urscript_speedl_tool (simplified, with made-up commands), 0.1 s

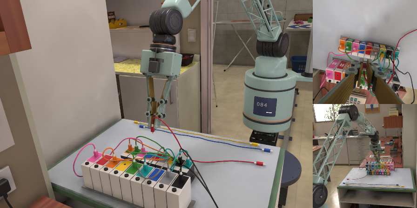R -35 401 831, -18 95 -25, 90 5 -44, 10. Base. Camera 597, -3 38 93, 100 7 0

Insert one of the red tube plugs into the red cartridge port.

speedl(in_tool([0.055, 0.015, 0.186, -0.07, -0.07, 0.15]), a=5)
rq_move(255)
set_base([0.000, 0.000, 0.00])
